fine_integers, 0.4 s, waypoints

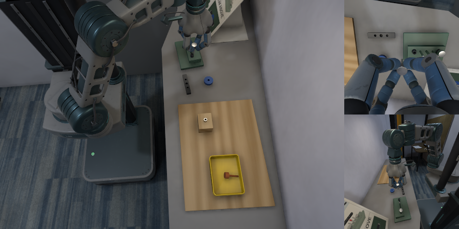R -84 491 156, 0 0 -100, -78 63 0, 15, tips 0 -16 158, 18 0 157, 0 18 158, -17 0 157. Base. Camera 484 412 810, -41 -3 -91, 6 100 -6
-8423,49068,15586,-13576,28275,-12,1549,0,-1643,15757,1804,0,15720,0,1806,15775,-1665,0,15742,0,0,0

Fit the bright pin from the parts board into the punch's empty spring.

-12252,48868,12112,-13600,28301,37,51,0,-1043,15457,954,0,15265,-100,756,15274,-665,0,15241,-10,1,1
